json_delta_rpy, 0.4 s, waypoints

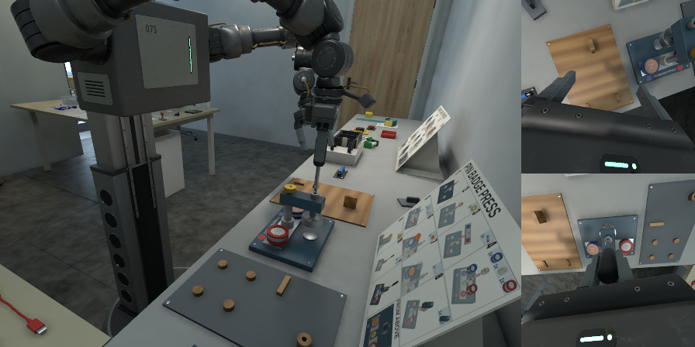R 578 -4 247, -1 0 -100, 15 -99 0, 27. L 507 242 196, 39 -23 -89, -50 -86 0, 110. Base. Camera 724 -625 451, -40 83 -38, 89 45 3

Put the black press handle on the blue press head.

{"right": {"position": {"x": -1.1, "y": 0.5, "z": 0.5}, "rotation": {"roll": -0.1, "pitch": -0.4, "yaw": 53.1}, "grip": 0.16}, "left": {"position": {"x": -0.8, "y": 0.8, "z": 0.2}, "rotation": {"roll": -0.1, "pitch": 0.0, "yaw": 0.0}}}
